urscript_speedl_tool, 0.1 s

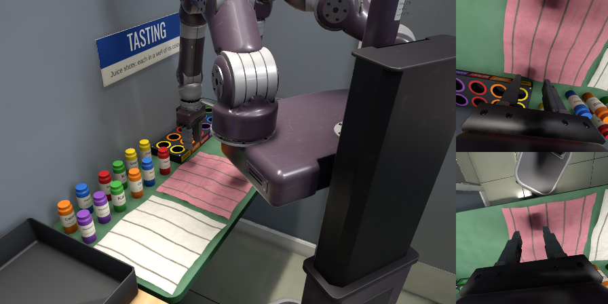R 51 610 926, 0 100 0, -45 0 -89, 44. L -103 610 1008, 0 100 1, -46 1 -89, 44. Base. Camera 706, 1 54 84, 100 -2 0

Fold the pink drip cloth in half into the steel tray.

speedl(in_tool([0.021, 0.115, 0.080, 0.00, 0.00, 0.00]), a=5) # right
rq_move(135) # right
speedl(in_tool([0.034, 0.120, 0.081, 0.00, 0.00, 0.00]), a=5) # left
rq_move(134) # left
set_base([0.000, 0.000, 0.00])
